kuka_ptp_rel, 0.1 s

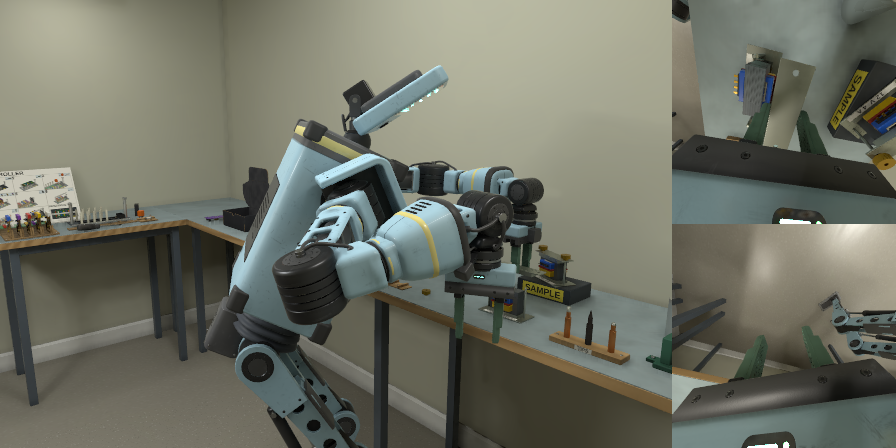R joints -41 61 83 135 91 -107 -45, 228 -503 170, 0 0 -100, -88 47 0, 49. L joints 114 7 -90 69 88 -90 2, 565 4 124, 0 0 -100, 87 50 0, 37. Torso joints 414. Base. Camera -132 -1324 541, 14 97 -20, 99 -14 -1

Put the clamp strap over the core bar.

L: PTP_REL {A1 -0.15, A2 -0.03, A3 -0.05, A4 -0.04, A5 -0.11, A6 0.13, A7 -0.01}
L: GRIP(0.0)
